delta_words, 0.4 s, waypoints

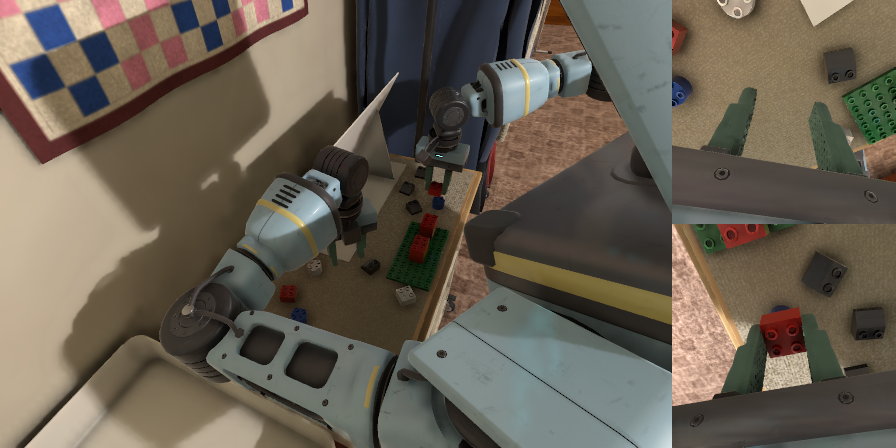R 212 580 724, 0 100 1, -88 0 47, 30. L -15 561 494, 0 100 0, 95 0 31, 46. Base. Camera 668, -5 69 72, 100 7 0

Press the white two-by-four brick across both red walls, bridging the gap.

R left 27 near 75 ccw 2 close 30 L left 123 down 19 away 14 ccw 36 B500500500
